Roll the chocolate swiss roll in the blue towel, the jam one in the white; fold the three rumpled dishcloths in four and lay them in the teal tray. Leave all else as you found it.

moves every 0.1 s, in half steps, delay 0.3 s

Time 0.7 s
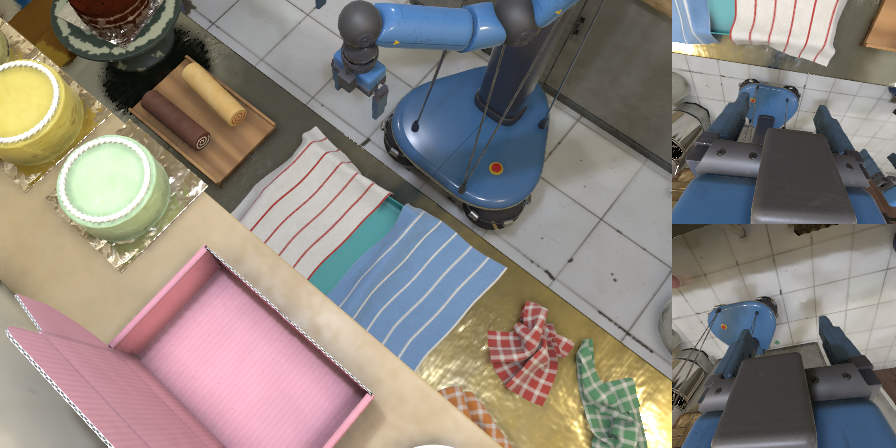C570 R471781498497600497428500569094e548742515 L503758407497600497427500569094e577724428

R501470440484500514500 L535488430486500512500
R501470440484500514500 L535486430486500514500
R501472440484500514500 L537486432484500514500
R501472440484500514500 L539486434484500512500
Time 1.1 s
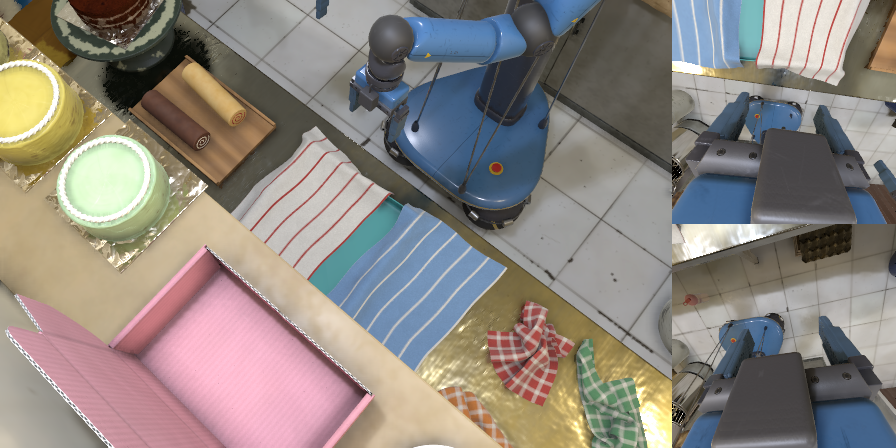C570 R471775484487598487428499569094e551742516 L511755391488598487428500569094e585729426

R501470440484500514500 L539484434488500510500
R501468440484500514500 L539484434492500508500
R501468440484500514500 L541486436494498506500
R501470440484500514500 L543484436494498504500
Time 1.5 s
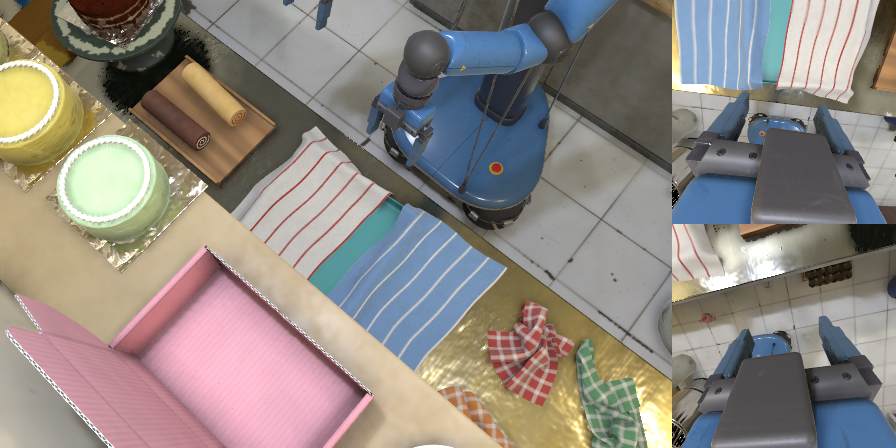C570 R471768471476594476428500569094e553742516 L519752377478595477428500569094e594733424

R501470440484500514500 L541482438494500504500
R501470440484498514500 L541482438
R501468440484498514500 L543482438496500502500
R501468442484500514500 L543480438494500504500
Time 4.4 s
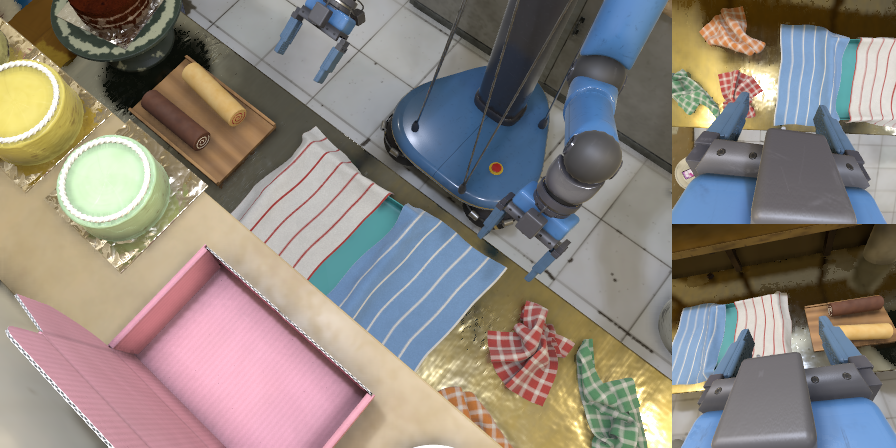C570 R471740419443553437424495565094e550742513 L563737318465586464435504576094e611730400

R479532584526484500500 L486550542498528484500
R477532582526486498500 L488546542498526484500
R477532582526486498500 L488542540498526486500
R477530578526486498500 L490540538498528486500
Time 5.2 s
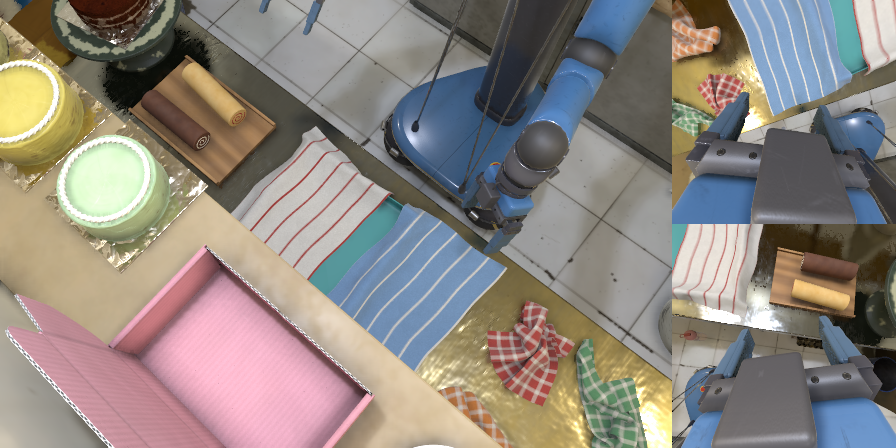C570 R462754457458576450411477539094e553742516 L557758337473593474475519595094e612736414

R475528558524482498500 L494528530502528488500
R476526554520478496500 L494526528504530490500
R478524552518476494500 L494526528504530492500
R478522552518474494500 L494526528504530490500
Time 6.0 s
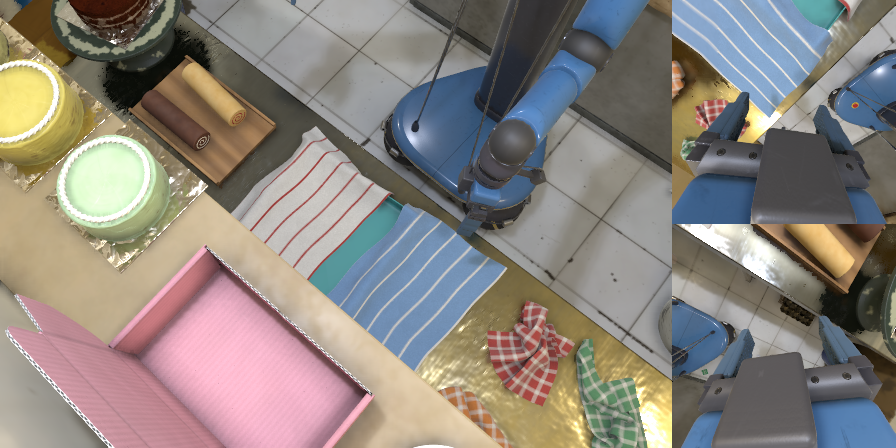C570 R451766484475591468403474501094e539741514 L554771350482597485522518596094e612737419

R478522544518474494500 L498520522504530490500
R480520542518474494500 L498518520504530490500
R480520542518474494500 L498518520504530492500
R480520538518474494500 L500514518504530492500
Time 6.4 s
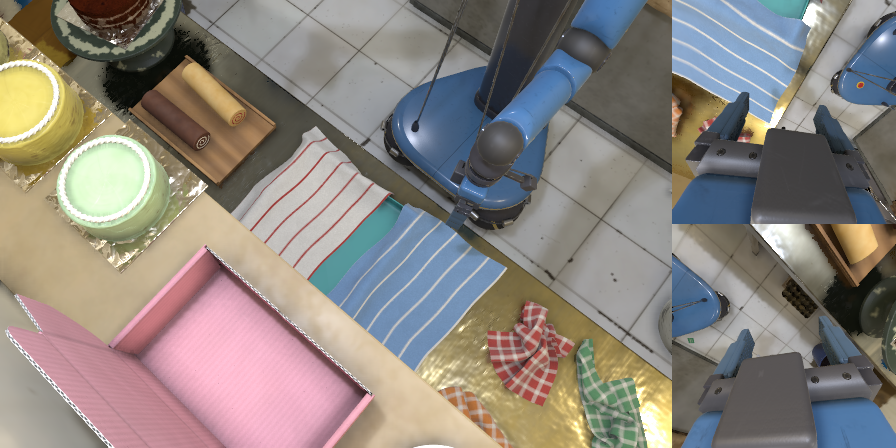C570 R447771495486596476404481478094e531740515 L553776356487599492545513588094e611737419

R480518534518474494500 L502512516504528490500
R482516530518476496500 L500510512502526490500
R484514526516478496500 L500508510502524492500
R486510518512482496500 L502506508502520494500
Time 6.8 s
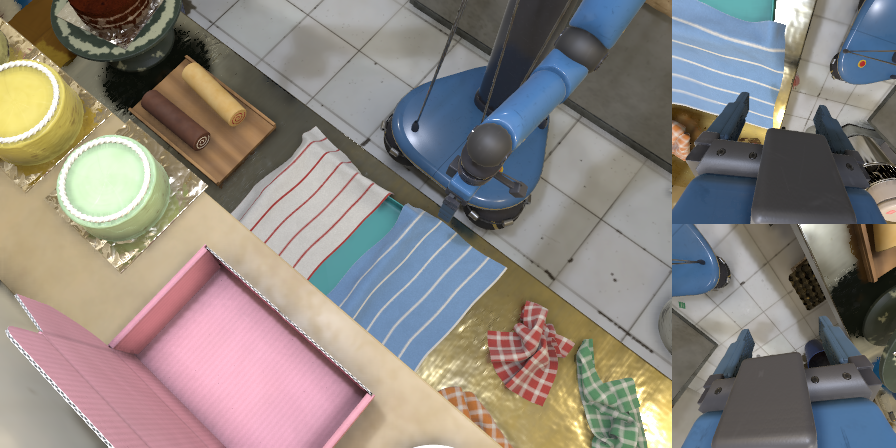C570 R442776504495599487410490457094e523737515 L553780360493600497565507576094e610737420

R490506512508488498500 L502502506502514496500
R496502506
R500500502
R500500500500500500500 L502500500500500500500
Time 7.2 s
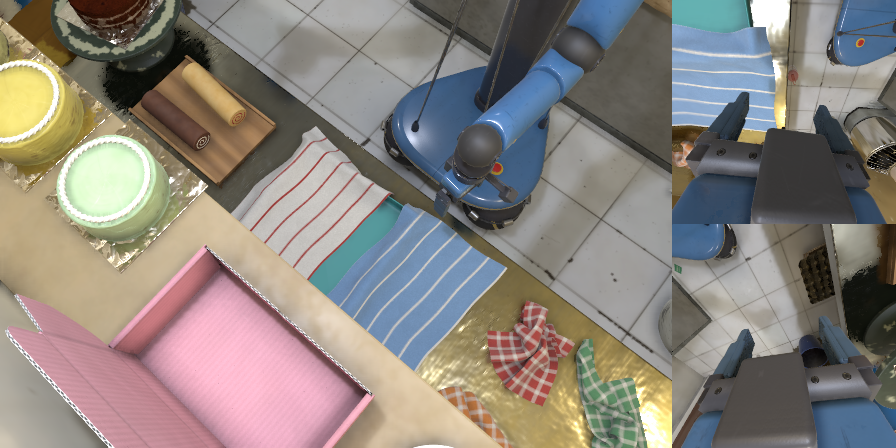C570 R438779510500600498419499442094e517735514 L553782362499600500578501563094e609737419

R500500500
L500500500
B502500501
B506500502
B511500504
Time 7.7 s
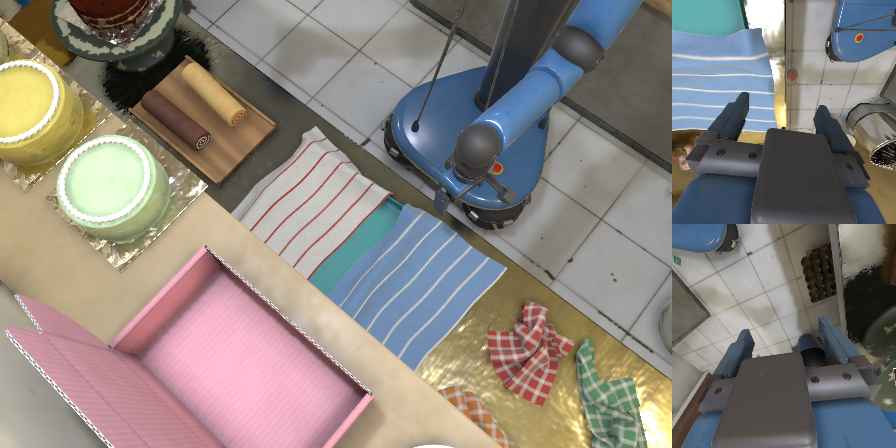C570 R438780511500600500420500440094e516735514 L554782363500600500580500560094e608737419

B515500506
B518500508
B522501509
B525501510
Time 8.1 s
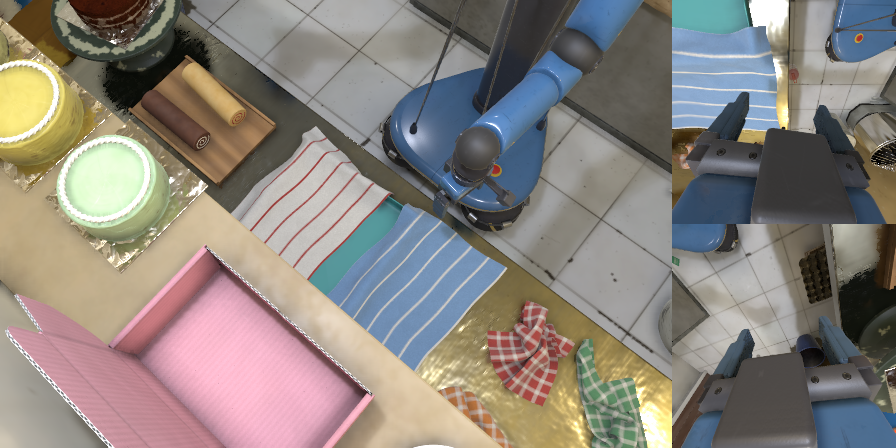C570 R436780507500600500421500439094e515735512 L553782360500600500579500561094e607737417

B528501512
B530500513
B533501514
B535501514
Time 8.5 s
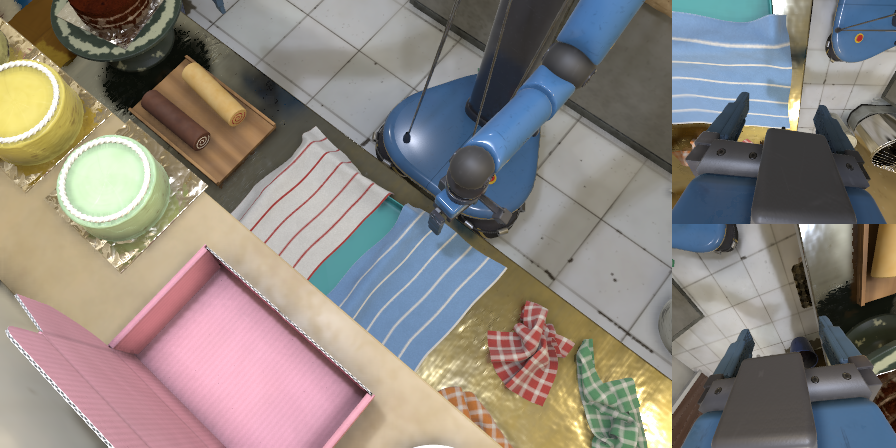C570 R428780494500600500422500437094e508735503 L550782351500600500577500563094e603737411

B536501515
B536501515
B536501515
B536501515
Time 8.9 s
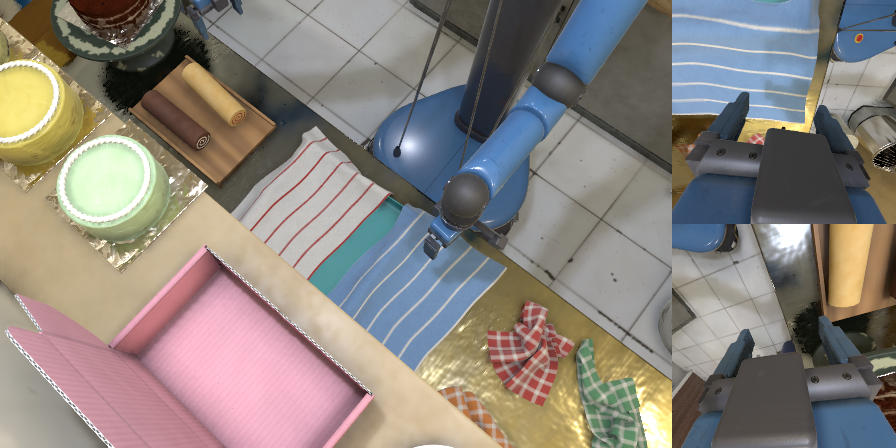C570 R419780476500600500425500434094e498735488 L546782338500600500575500567094e597737400

B535501515
B534501514
B532500513
B530500512
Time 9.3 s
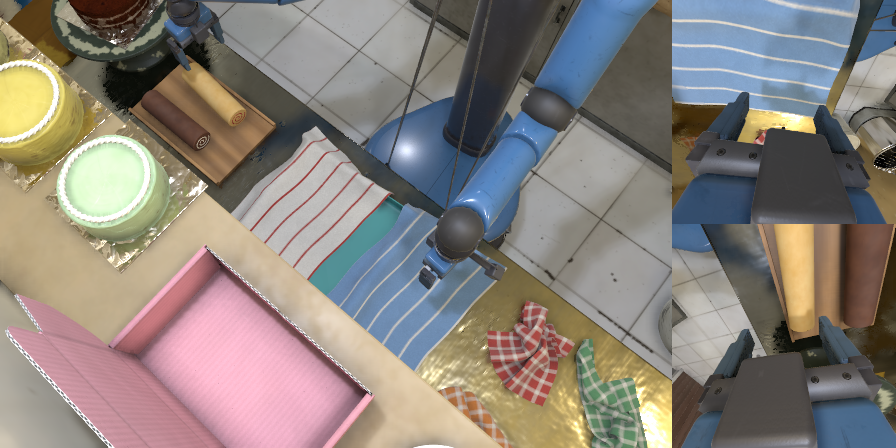C570 R409780455500600500428500430094e488735471 L543782323500600500571500570094e591737387

B527501511
B524501510
B520500509
B517500507
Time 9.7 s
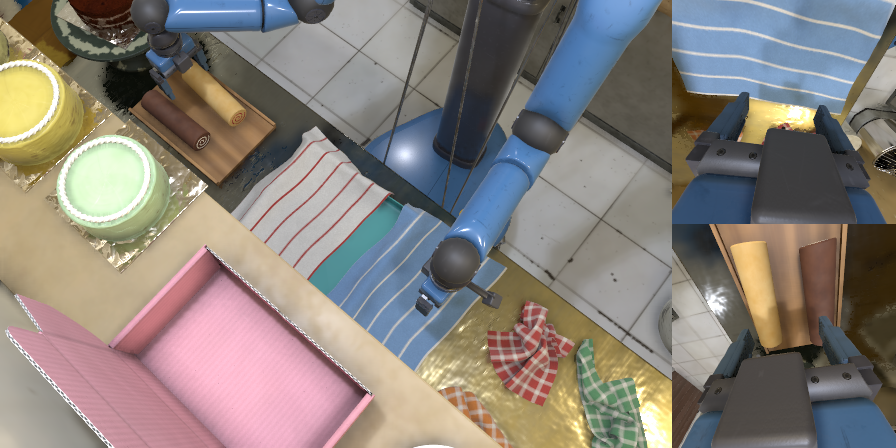C570 R401780436500600500431500427094e479735455 L540782310500600500569500573094e585737376

B513500506
B509500504
B505500502
hold
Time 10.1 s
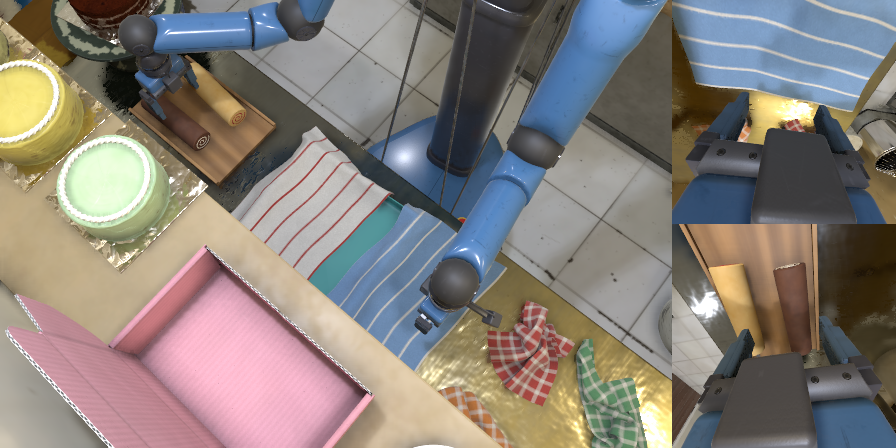C570 R397780425500600500433500426094e474735445 L539782302500600500567500574094e582737369

hold
hold
hold
R500500500
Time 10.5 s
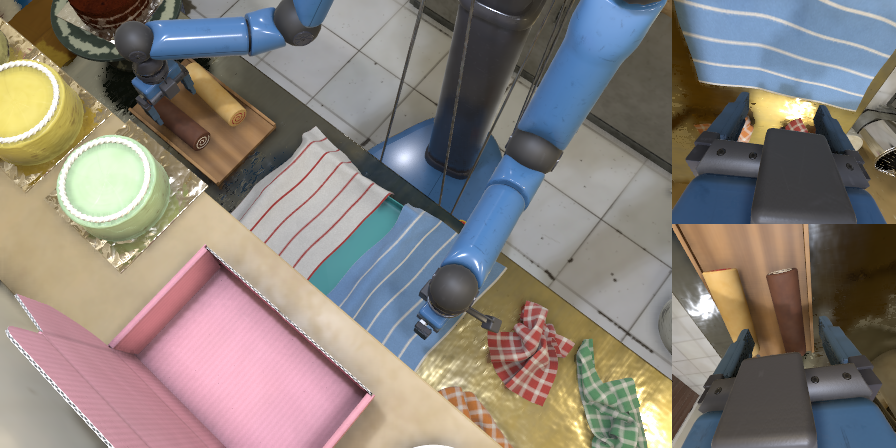C570 R396780422500600500433500425094e472735442 L539782300500600500566500575094e581737367

hold
hold
hold
hold
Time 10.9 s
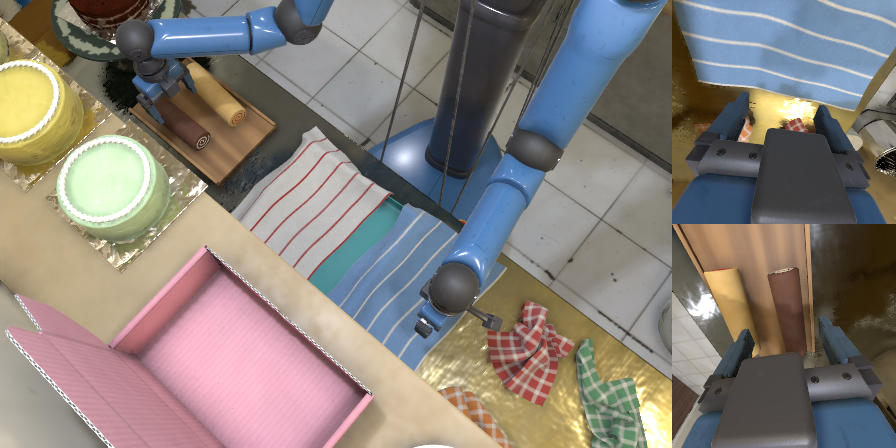C570 R396780423500600500433500425094e473735442 L539782301500600500566500575094e582737367

R500502500 L500502500
R500516500e500516500 L500516500e500516500
R500532500e500534500 L500532500e500534500
R500538500e500542500 L500538500e500542500
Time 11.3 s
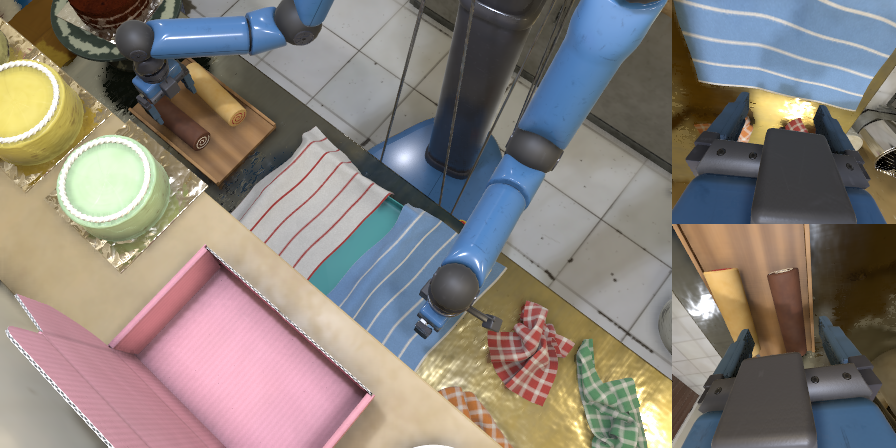C570 R396780423500600500433500425094e473735442 L539782300500600500566500575094e582737367

R500532500e500536500 L500532500e500536500
R500518500e500522500 L500518500e500522500
hold
hold
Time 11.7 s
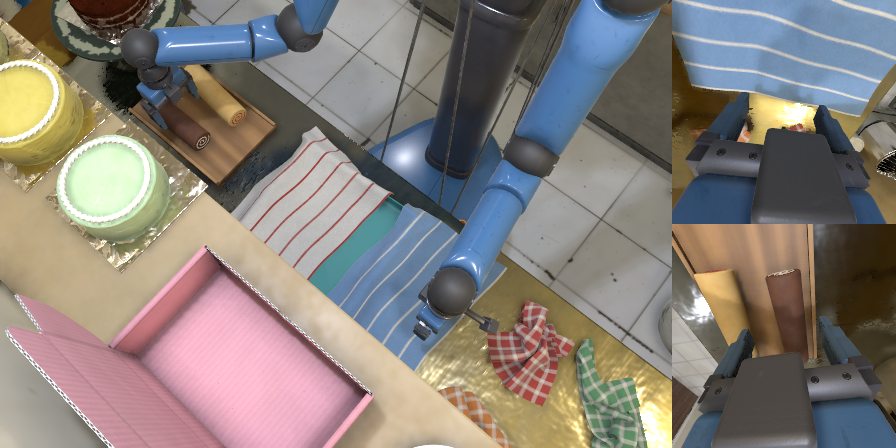C570 R396787423500600500433500425094e473741442 L539789300500600500566500575094e582743367

hold
hold
L500504500
L500516500
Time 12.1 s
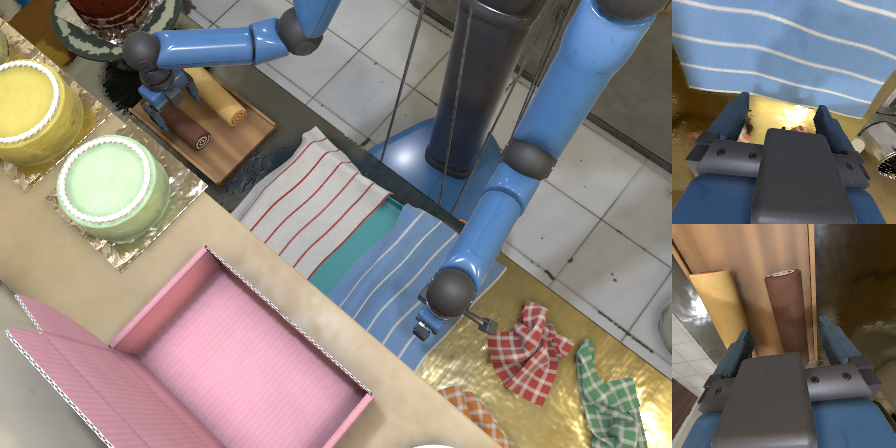C570 R396788423500600500433500425094e472744442 L539791300500600500566500575094e581745367

L500532500
L502548502
L502558500
L500558500
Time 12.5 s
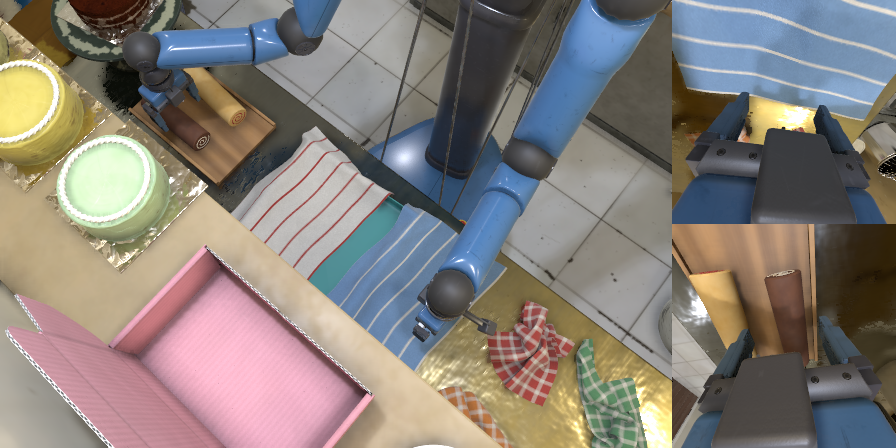C570 R396788423500600500433500425094e472744442 L539793300500600500566500575094e582745367

L500552500
L500540500
L500528498
L500514500
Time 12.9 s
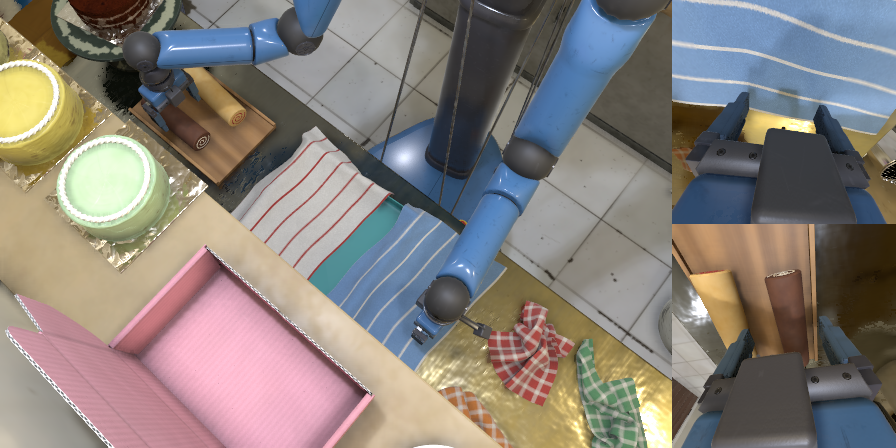C570 R396788423500600500433500425094e472744442 L539805300500600500566500575094e582746367

hold
hold
hold
hold
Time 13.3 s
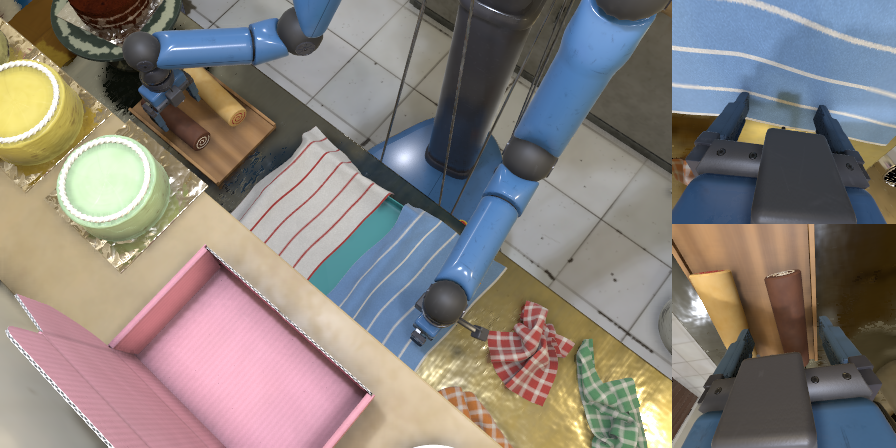C570 R396788423500600500433500425094e472744442 L539811300500600500566500575094e582746367

L500500500
L500502500
L500504500
L500504500
hold
L502502498
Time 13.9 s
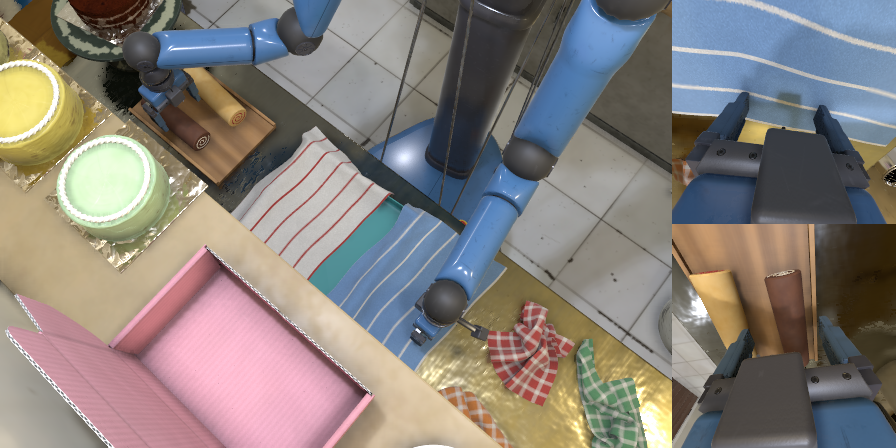C570 R396788423500600500433500425094e472744442 L539811301500600500566500575094e582746367

L506502496
L510502492
L514502488
L516502486
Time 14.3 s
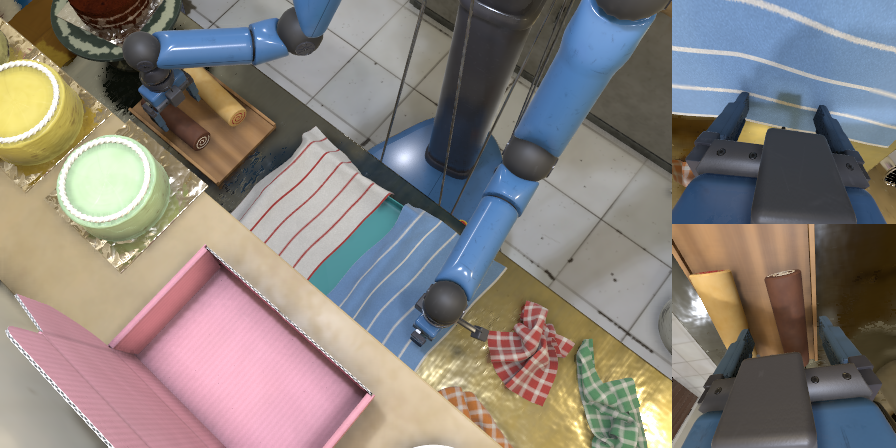C570 R396788423500600500433500425094e472744442 L539812300500600500566500575094e582746367

L518502486
L520504484
L520504484
L518502484
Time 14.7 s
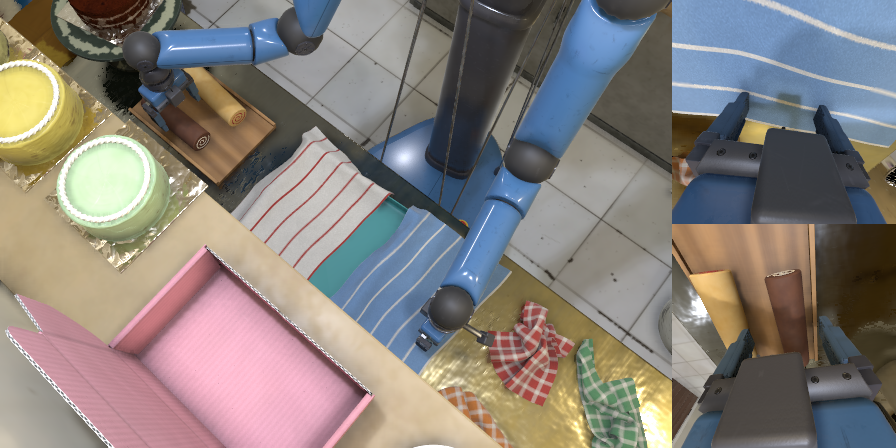C570 R396788423500600500433500425094e472744442 L542812297500600500566500575094e582745366

L518504482
L520504482
L520504484
L520504484
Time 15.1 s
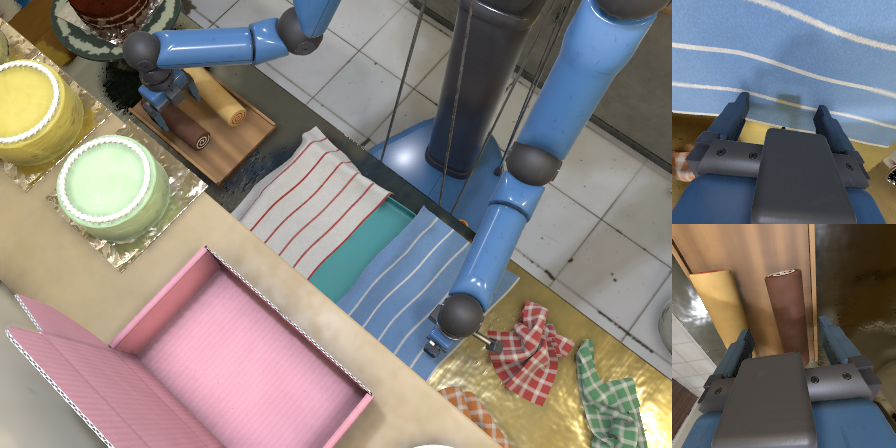C570 R396788423500600500433500425094e473744442 L546812294500600500566500575094e583745364

L518504484
L520504484
L520504484
L518504484
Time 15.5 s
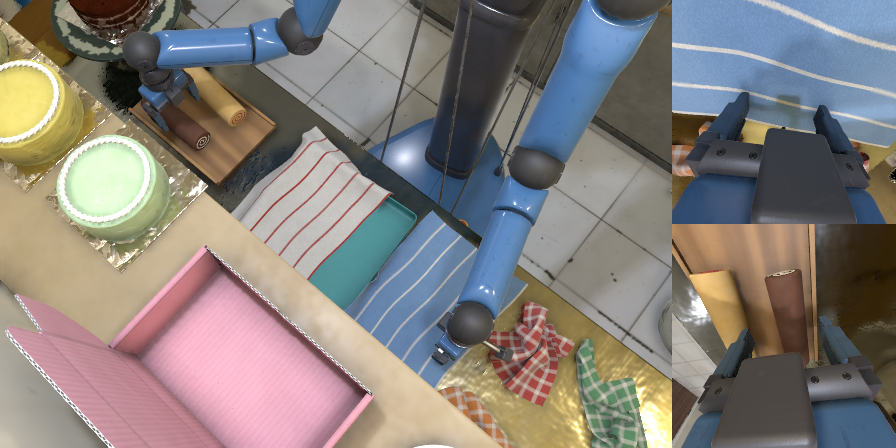C570 R396788423500600500433500425094e472744442 L550812290500600500566500575094e584744362

L518504484
L516504486
L512504490
L510504492
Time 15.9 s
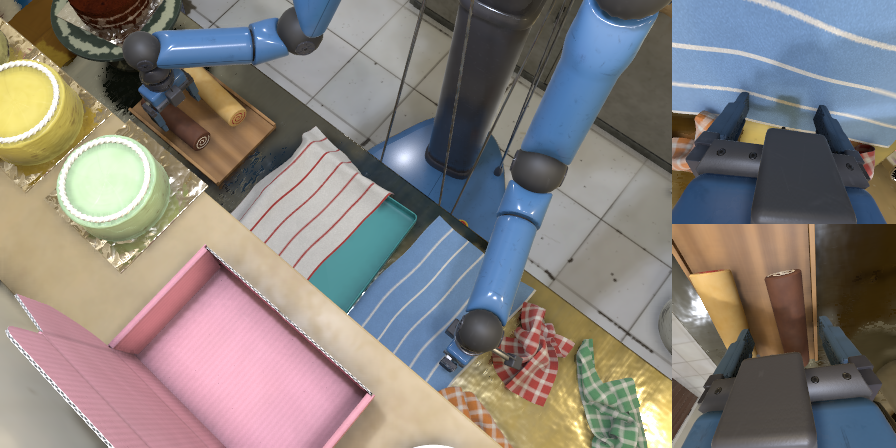C570 R396788423500600500433500425094e472744442 L554812287500600500566500575094e585743360

hold
hold
hold
L494498504
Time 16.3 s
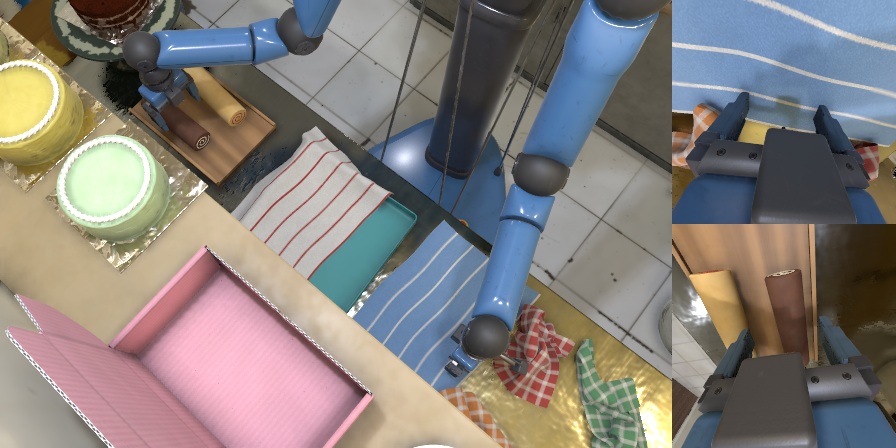C570 R396788423500600500433500425094e472744442 L556812285500600500566500575094e585743358

L484492506
L476488504
L472486502
L468490496
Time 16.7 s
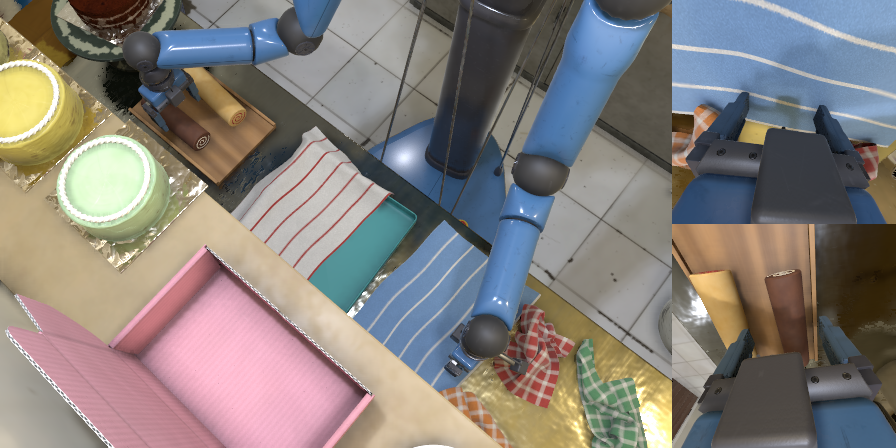C570 R396788423500600500433500425094e472744442 L555812285500600500566500575094e585743358

L466496488
L464502482
L466504478
L472504480
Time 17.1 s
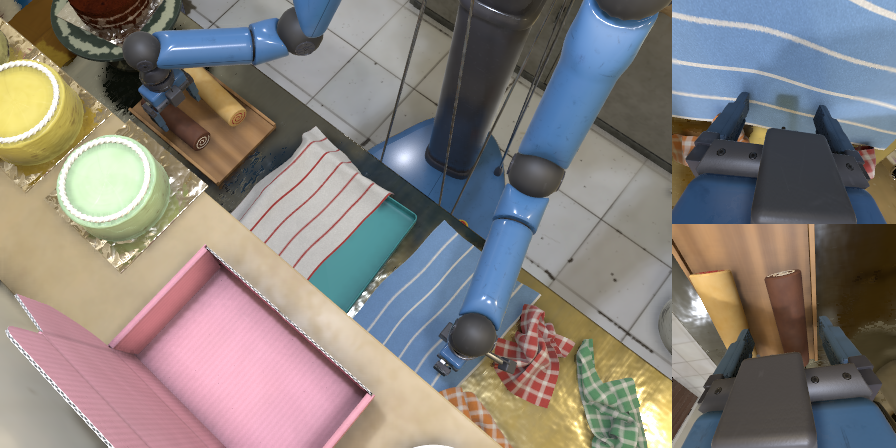C570 R396788423500600500433500425094e472744442 L549809285500600500566500575094e583742357

L480502484
L496502482
L510502478
L522500474
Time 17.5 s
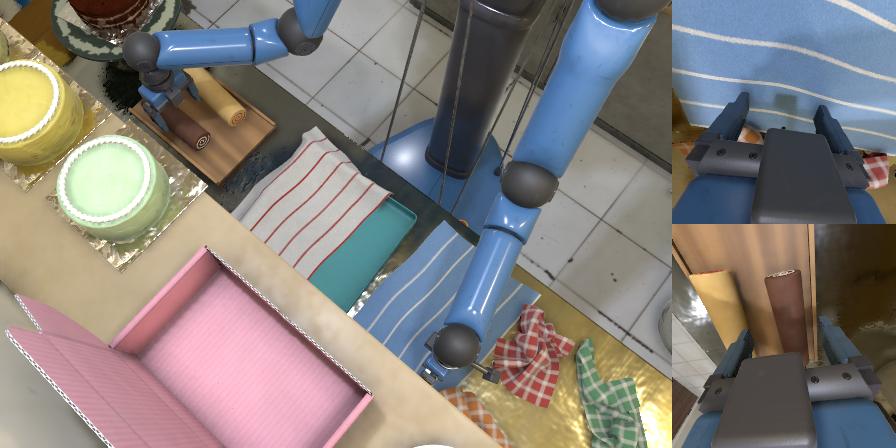C570 R396788423500600500433500425094e472744442 L542810280500600500566500575094e578738351

L528500470
L530500468
L528500472
L528500474
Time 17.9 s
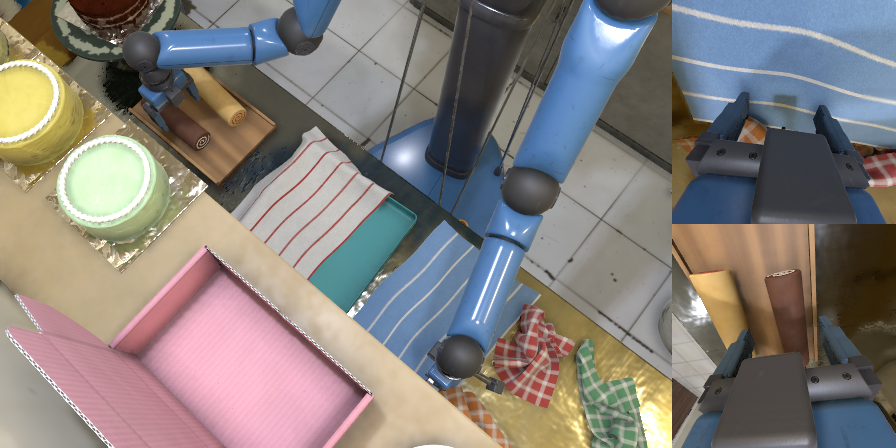C570 R396788423500600500433500425094e472744442 L545811275500600500566500575094e577735347

L526500478
L524498478
L520498482
L516500486
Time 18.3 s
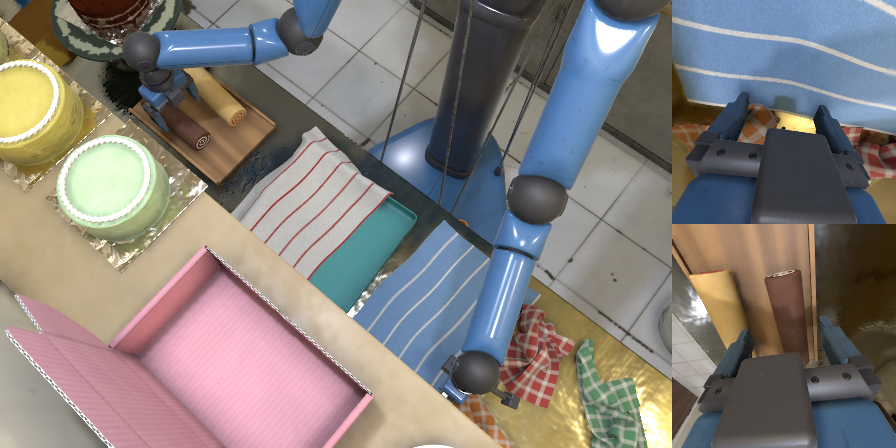C570 R396788423500600500433500425094e472744442 L551811269500600500566500575094e578732342

L512500488
hold
L502498498
hold
